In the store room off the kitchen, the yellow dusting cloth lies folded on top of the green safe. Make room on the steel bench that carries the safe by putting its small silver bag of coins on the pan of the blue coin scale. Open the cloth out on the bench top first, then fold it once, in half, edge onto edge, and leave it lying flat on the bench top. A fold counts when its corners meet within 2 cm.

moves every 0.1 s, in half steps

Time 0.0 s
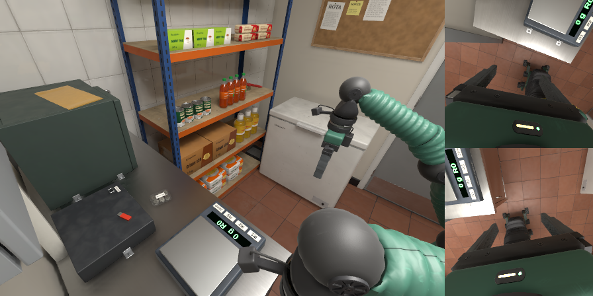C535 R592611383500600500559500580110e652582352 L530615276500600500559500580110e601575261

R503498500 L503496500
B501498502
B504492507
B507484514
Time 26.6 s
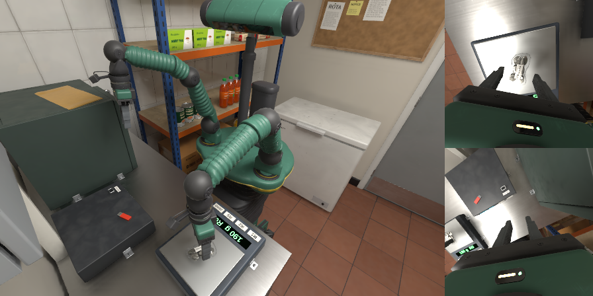C535 R408601431492599494447500585036e468565482 L490656337501600500462500592075e540574396

R502446501e493464493 L502444501e500460500
R502452501e496462495 L502450501e500460497
R502456501e497460498 L502456501e500460497
R503454502e497460498 L502456501e498460499
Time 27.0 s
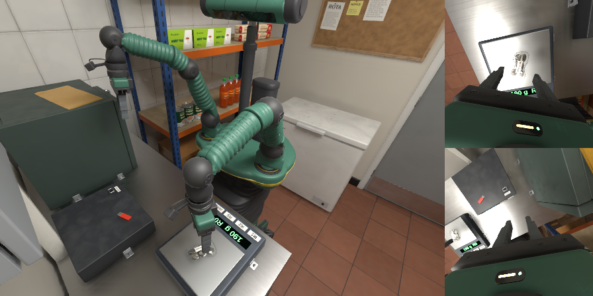C535 R408591431492599494447500585036e467556482 L490646337501600500461500592075e540565396

R502454504e497460498 L500454503e498460499
R500456503e497460498 L500454503e498460499
R500458503e498460499 L502458501e500460497
R502458501e498460496 L502458501e500460497
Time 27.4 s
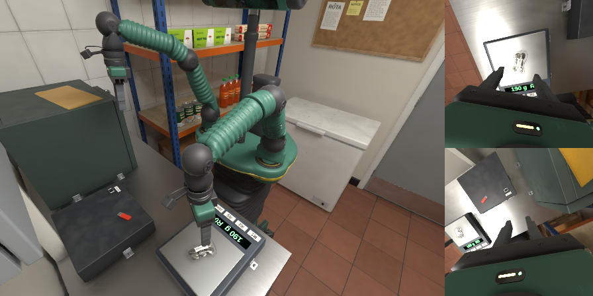C535 R408582431492599494447500585036e467547482 L490636337500600500462500592075e540555396

R502454501e498460496 L502456501e498460499
R503456502e497460498 L500456503e498460499
R502456504e497462498 L500454503e498460499
R500456503e497462498 L503454502e498462499
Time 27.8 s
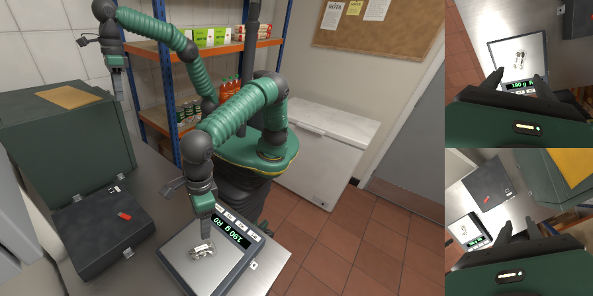C535 R408572431492600494447500585036e467538482 L490627337501600500462500592075e540546396

R502456501e497460498 L502456501e500460497
R502454501e498460496 L502456501e500460497
R502456504e498460496 L502456501e498460499
R502458504e497460498 L500456503e498462499
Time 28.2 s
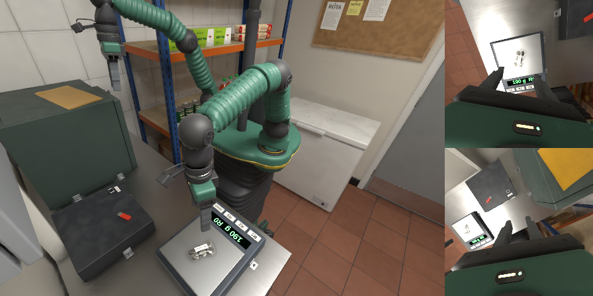C535 R408563431492600494447500585036e467529482 L490618337501600500461500592075e540537396

R502458504e497460498 L500458503e500462497
R502458501e497460498 L503458502e500460497
R502454501e495460497 L503454502e498460499
R500454503e498460496 L500454503e498460499
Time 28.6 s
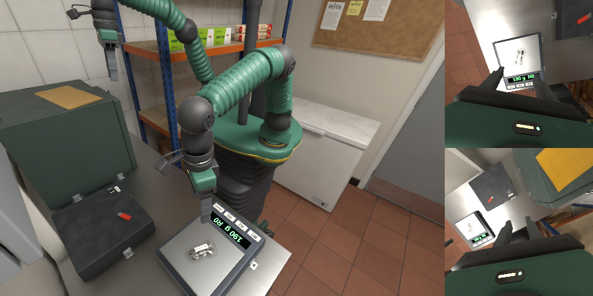C535 R408554431492599494447500585036e467520482 L490609337501600500461500592075e540528396

R502458504e500460497 L500456503e497460498
R503456502e497460498 L502456501e497462498
R502456501e497460498 L502456501e500462497
R500456503e497460498 L502456501e500460497
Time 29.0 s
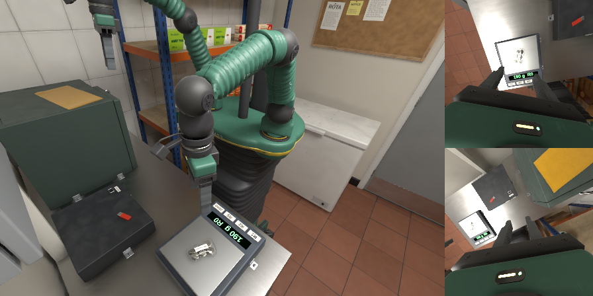C535 R408545431492599494447500585036e467511482 L490600337501600500462500592075e540519396

R503454502e497460498 L502454501e498460499
R503454502e498460496 L500454503e498460499
R502456504e498460496 L502454504e500460497
R500458503e497460498 L503456502e500460497
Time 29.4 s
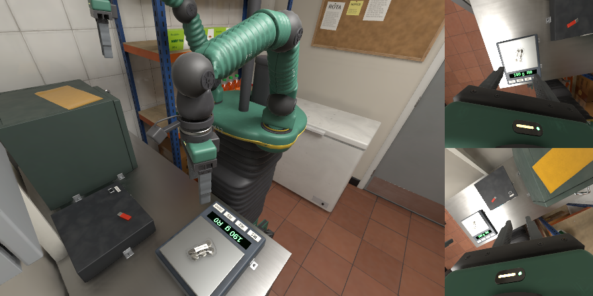C535 R408536431492599494447500585036e467501482 L490591337501600500462500592075e540510396

R500456503e495460497 L502456501e498460499
R503454502e495460497 L500454503e497460498
R503454502e498460496 L500454503e498460499
R502456504e498460496 L502454504e500460497
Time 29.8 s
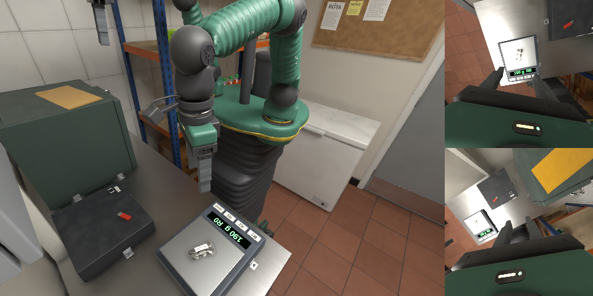C535 R408527431492600494447500585036e467492482 L490582337501600500462500592075e540501396

R502456504e497460498 L503456502e500460497
R503456502e497460498 L502456501e497460498
R502458501e497460498 L500458503e497460498
R500462503e498460499 L500460503e498462496
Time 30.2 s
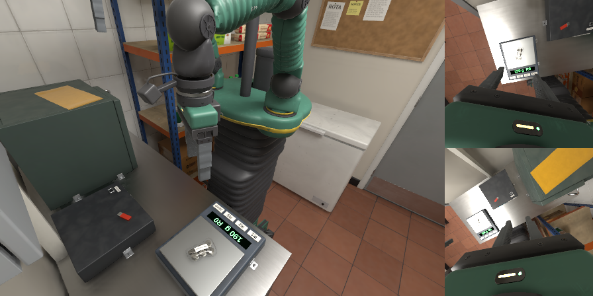C535 R408518431492599494447500585036e467483482 L490573337501600500462500592075e540492396

R500466503e500458500 L502466501e498462496
R502472504e500466500 L503472502e498468496
R503480502e500478497 L502478504e500480497
R503486502e498492496 L502486501e500492497
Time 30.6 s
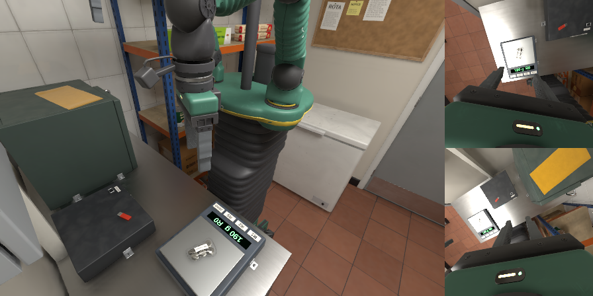C535 R408513431492600494447500585036e468475482 L490568337501600500462500592075e540485396

L502492501
hold
hold
R493506507500502500500 L491496513502498504497
